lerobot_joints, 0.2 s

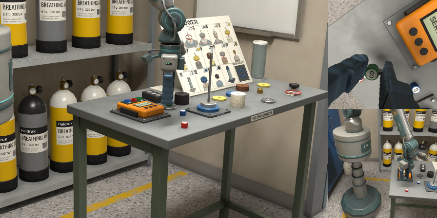R joints 14 61 87 0 32 11, 618 -149 75, -1 0 -100, 43 91 0, 23. Torso joints 333. Base. Camera -15 -1642 511, 37 89 -28, 93 -37 4
{"j1.pos": 14.2, "j2.pos": 60.7, "j3.pos": 87.4, "j4.pos": -0.2, "j5.pos": 32.1, "j6.pos": 11.2, "grip.pos": 25, "t1.pos": 332.6, "forward.pos": 0.0, "left.pos": 0.0, "turn_left.pos": 0.0}

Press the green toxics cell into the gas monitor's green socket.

{"j1.pos": 12.2, "j2.pos": 58.6, "j3.pos": 90.4, "j4.pos": 0.2, "j5.pos": 31.2, "j6.pos": 36.8, "grip.pos": 16, "t1.pos": 332.6, "forward.pos": 0.1, "left.pos": 0.2, "turn_left.pos": 0.0}
